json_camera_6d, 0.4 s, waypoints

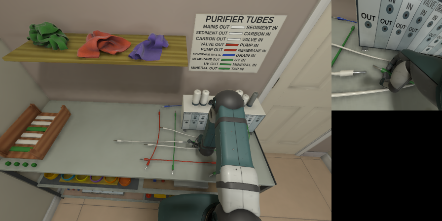R 197 225 1023, -33 48 81, 56 -60 58, 2, tips 18 35 105, 18 59 106, 6 43 70. Base. Head 2 48. Camera 1710, 0 -67 -74
{"arm": {"position": [0.197, 0.225, 1.023], "rotation": [-0.763, -0.643, 0.068, 0.556, -0.599, 0.577], "gripper": 0.002, "thumb": [0.018, 0.035, 0.105], "index": [0.018, 0.059, 0.106], "middle": [0.006, 0.043, 0.070]}, "base": [0.000, 0.000, 0.000], "head": [0.036, 0.839]}

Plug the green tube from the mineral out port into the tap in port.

{"arm": {"position": [0.201, 0.224, 1.029], "rotation": [-0.760, -0.648, 0.044, 0.558, -0.618, 0.554], "gripper": 0.000, "thumb": [0.020, 0.053, 0.095], "index": [0.022, 0.043, 0.096], "middle": [0.006, 0.043, 0.070]}, "base": [0.000, 0.000, 0.001], "head": [0.032, 0.837]}
